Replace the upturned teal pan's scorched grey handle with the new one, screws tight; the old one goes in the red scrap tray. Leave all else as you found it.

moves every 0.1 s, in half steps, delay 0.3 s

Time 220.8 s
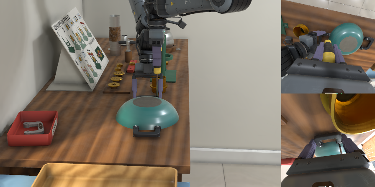C521 R505660661499587450600500498085e481542737 L513624654501600500480500402030e562552580

L497504500500600500500
L497504503500602503500
L499504501500600503500
L499504501501600501500
L497504503501600501500
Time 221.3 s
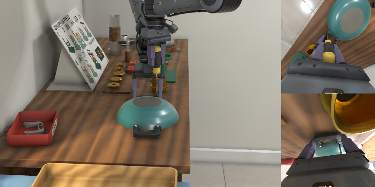C521 R505660661499587450600500498085e481541737 L513624654502600500409501459030e556552581

L500504503500600503500
L500504503501600501500
L499504501501600501500
L499504501503602503500
L501504501503602503500
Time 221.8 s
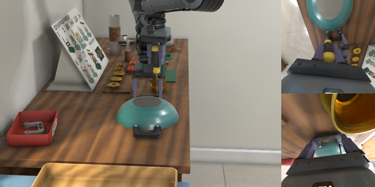C521 R505660661499587450600500498085e481541737 L513624655501600499413501549030e544551583

L503504500501604501500
L503504500500604500500
L501504499500596500500
L503504497501562501500
L500504497501526501500
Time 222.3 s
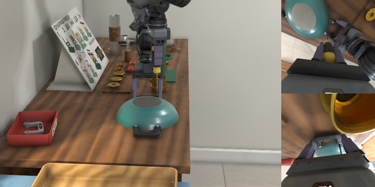C521 R505660661499587450600500498085e481541737 L513624656500600499488501599031e524546582

hold
L500504500
hold
L500504500501500501500
L500504500501492501500
L500504500503488500500
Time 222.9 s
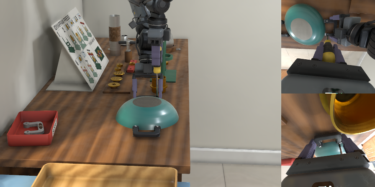C521 R505660661499587450600500497085e481541737 L513624656500600499523501597031e516542582

L500504500501492499500
L501504499
L501504499
hold
L501498499500492500500
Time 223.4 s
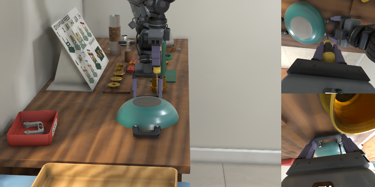C521 R505660661499587450600500497085e481541737 L513624656500600499517501599031e517543582

L501486499500476500500
R500500500500500500510 L500470500501472499500
L497458503503480500500e466484507
L492454494501484501500e411450499
L480450473504484502500e412440473
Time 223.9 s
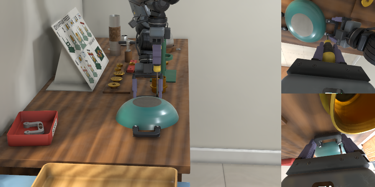C521 R505660661499587450600500498085e481542737 L513622656500600500505500600031e518544582

L470460451511486500500e440444430
L457482431517488500500e478452383
R500494500 L446498419523490503500e516454356
R501482501 L440502416524490505500
R501470504e483486516 L437502416525490506500
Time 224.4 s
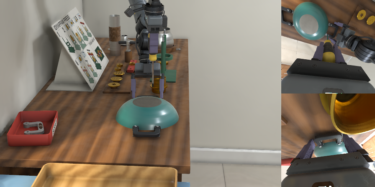C521 R505660661499587450600500497094e481542737 L508611649498600507490493599031e503533575

R498456507 L436500417525490506500
R489448497494498500460 L437500416524492508500
R475446477487496498460 L440500419524492508500
R459450454482492498460 L441502420522494506500
R447454438475490496500 L440502416522496506500
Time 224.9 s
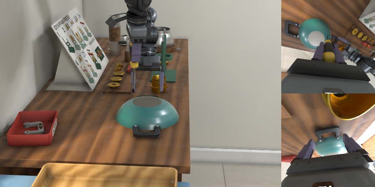C521 R505652661499587450600500498094e478539741 L492611626492596528481471594031e513520539

R441456432472490496500 L439500415525496506500
R438454426470490495460 L439500415525496506500
R436454423468490495466 L439500415524496505500
R433454423468488495500e456496473 L440500416524496505500e505482487
R436458423470488495500e457500466 L448500425521496505500
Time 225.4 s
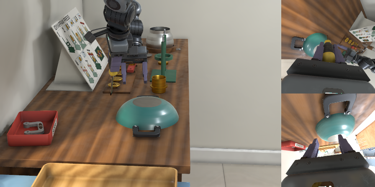C521 R492638646506574433600498506057e468534744 L476611604485586548479450584031e527511523

R437468425470490495500e467508459 L459498442515498505500
R440474428469490496500 L476498465508498503500
R436474426469488496500 L489500486
R434474425468488495500 L497500497500500500500
R436476426469490496500 L500500500
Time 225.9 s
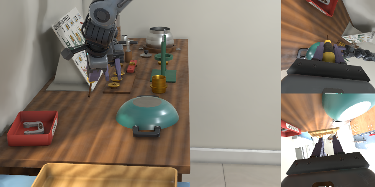C521 R474628625517551416598496517030e457534736 L462611584480575563479434572031e528507520

R445480436475490496500
R458484452480492497500
R471488469487496498500
R488496487494498500500
hold
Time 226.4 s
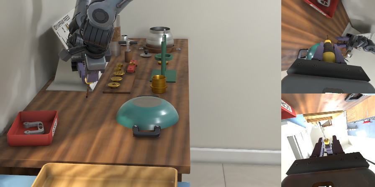C521 R457621606527526407596499528030e452539718 L461611583480575563479434572031e528507521

hold
hold
R505502490499500499500
R509502480
R512502469497502497500
R511504465
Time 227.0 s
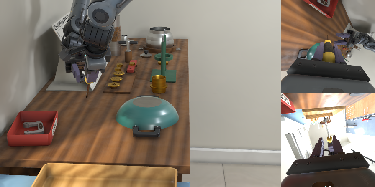C521 R455620603529522407596500529030e451540713 L461611583480575563479434572031e528507521

R514504465
R509504469497500500500
R506504478
R505504485500500500500
R502502493
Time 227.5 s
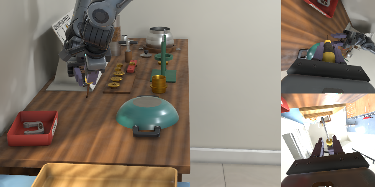C521 R458621595528519406596499529030e454542706 L461611583480575563479434572031e528507521

hold
R500500500
R500502500500500500470
R500500500
hold
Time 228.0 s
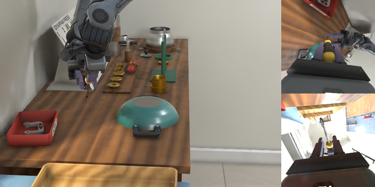C521 R459622592528519406596499529030e455543702 L461611583480575563479434572031e528507521

hold
hold
hold
hold
hold
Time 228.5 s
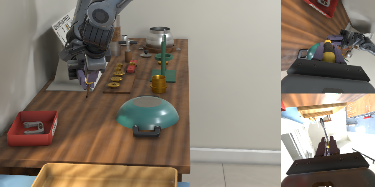C521 R459622592528519406596499529007e455543702 L461611583480575563479434572031e528507521

L500500500500500500530
hold
hold
hold
hold
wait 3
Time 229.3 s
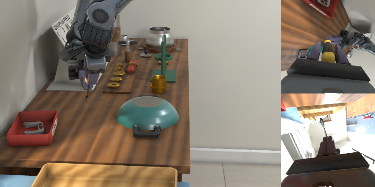C521 R459622592528519406596499529005e455543702 L461611583480575563479434572054e528507521

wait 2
L502492493
L506476480
R500504497503502500500 L511460465
R499510496507502502500 L513448455
R496518493513504502500 L515446455
R490530490523508503500 L512454464
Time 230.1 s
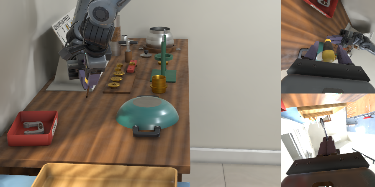C521 R459622592528519406596499529005e455543702 L462609581480575563479434572061e530505519

R489538486528510504500 L508470476
R488540487530510505500 L502486490
R488542487531510507500
R489544486532512505500
R488544484532512505500e498498466
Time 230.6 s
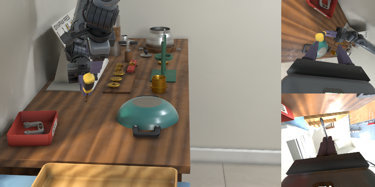C521 R457628589522534409597497523005e455543701 L465596571480575563479434572061e537497513

R486544485532512505500
R485546487534512507500
R489544486532512505500
R490540487531510504500 L501500499
R489538491530510505500
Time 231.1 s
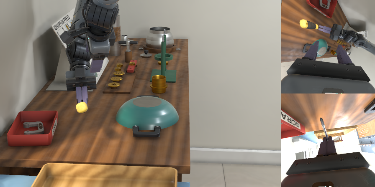C521 R453641586511561422599497511005e455543692 L465596571480575563479434572061e537496513

R490530493524508505500
R495520494517506503500
R496510498510504502500
hold
R500500500
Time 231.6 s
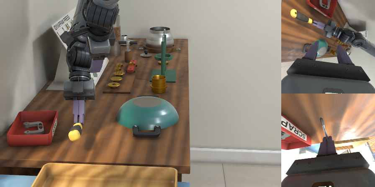C521 R451652582501581441600499501005e459542677 L465596571480575563479434572061e537496513

R501500499500500500500
hold
hold
R497512500
R499526499
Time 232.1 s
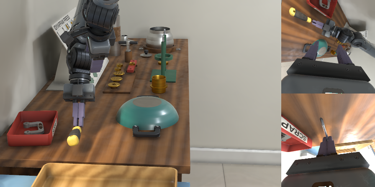C521 R450653582499584445600500499005e460542674 L465596571480575563479434572061e537496513

R501530499
R500524500
R499518501
R499512499
R500506500
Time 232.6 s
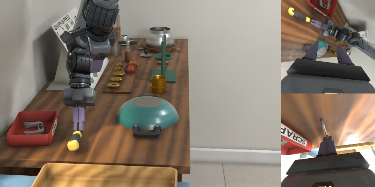C521 R450658582500584445600500499005e464541667 L465596571480575563479434572061e537496513

hold
hold
hold
hold
hold
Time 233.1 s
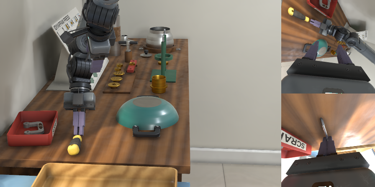C521 R450660582499584445600500499005e469539659 L465596571480575563479434572061e537496513

hold
R501502501e509494483
Re510494482
hold
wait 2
R501500501501500499525
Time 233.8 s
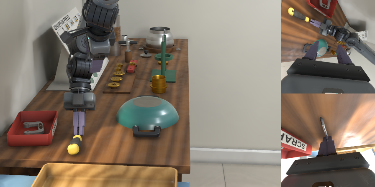C521 R450661582499583445600500499005e470539657 L465596571480575563479434572061e537496513

hold
hold
R500500500
R499500499
Re500500500
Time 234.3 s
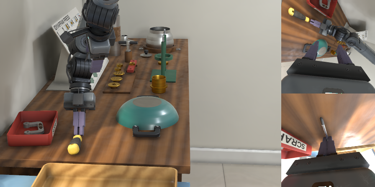C521 R450661582500584445600500499005e470539657 L465596571480575563479434572061e537496513

R508502503
R508496509
R498478516e469528592
R492460521e469528609
R500448533499500501530e471520615
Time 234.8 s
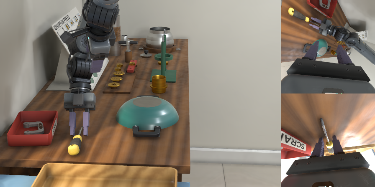C521 R451661582500584445600500499030e469540659 L465596571480575563479434572061e537496513

R517436539e475512617
R530430540
R536432541
R533444532
R523462522
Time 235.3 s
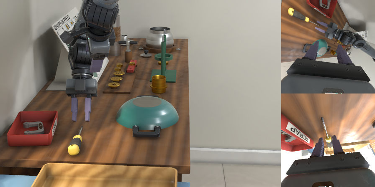C521 R452649590499584446600500499030e461546689 L465596571480575563479434572061e537496513

R515478510
hold
hold
hold
hold
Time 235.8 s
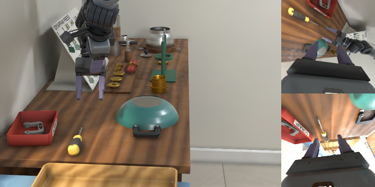C521 R459636597499584445600500499060e460545706 L465596571480575563479434572061e537496513

hold
hold
hold
hold
hold
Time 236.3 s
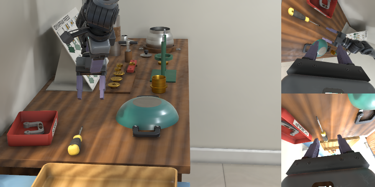C521 R459636597499584445600500499060e460545706 L465596571480575563479434572061e537496513

hold
hold
hold
hold
hold
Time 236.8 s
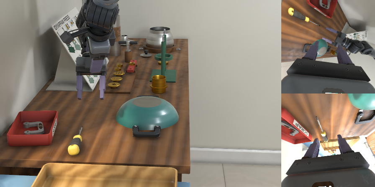C521 R459636597499584445600500499060e460545706 L465596571480575563479434572061e537496513

done
